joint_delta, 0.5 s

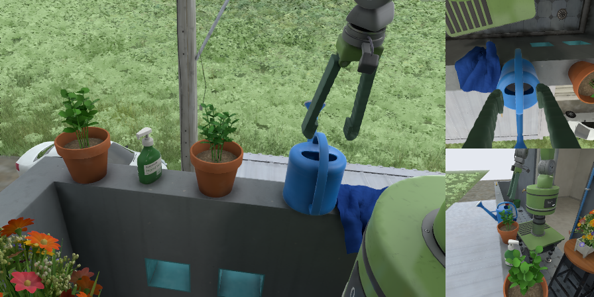R joints 74 5 144 -27 15 45, 139 -393 252, -4 -31 -95, 100 -8 -2, 70. Torso joints 110. Camera 419 245 552, -5 -87 -49, -100 4 4

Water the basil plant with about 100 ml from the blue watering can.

R484512508395491682500
